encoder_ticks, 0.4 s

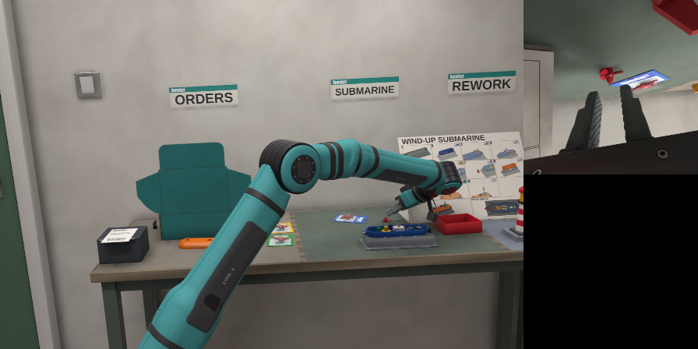R joints 77 36 70 52 89 -110, 436 -834 843, 73 33 -60, -41 91 0, 21. Base. Camera -933 0 1310, 94 -27 -20, -29 -96 -5
2921,2462,2841,2635,3057,799,21,0,0,2048

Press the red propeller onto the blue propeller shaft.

2907,2461,2862,2639,3034,792,21,0,0,2048
